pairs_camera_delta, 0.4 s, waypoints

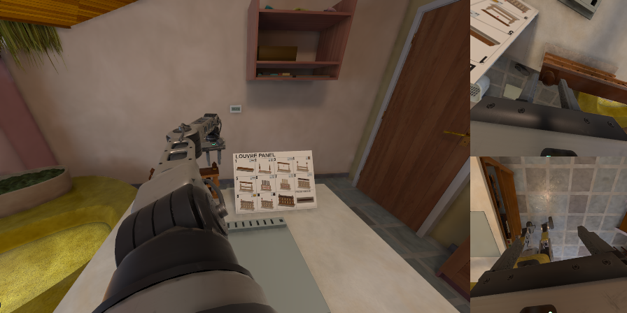R 337 248 -115, 0 91 42, 32 40 -86, 110. L -105 30 782, 1 91 42, -95 13 -27, 41. Base. Head 71 25. Camera 587, 0 -91 -42

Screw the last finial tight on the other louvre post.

R: position x=+0 y=+0 z=+0 | L: position x=+0 y=-37 z=-17 rotation rx=+0.0 ry=+0.0 rz=+0.0 grip=+35 | base forward=+0 left=+0 turn_left=+0.0 | head pan=-0.1 tilt=+0.0
